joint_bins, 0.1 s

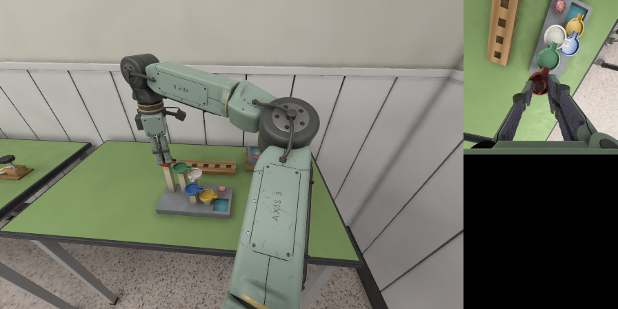R joints 30 116 -83 86 -63 98 140, 723 161 188, -1 1 -100, -99 -17 1, 27. Torso joints 585. Base. Camera 243 -8 530, 80 -8 -59, -10 -100 0

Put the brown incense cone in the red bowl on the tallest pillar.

128 130 129 126 130 130 127 57 128 128 128 128
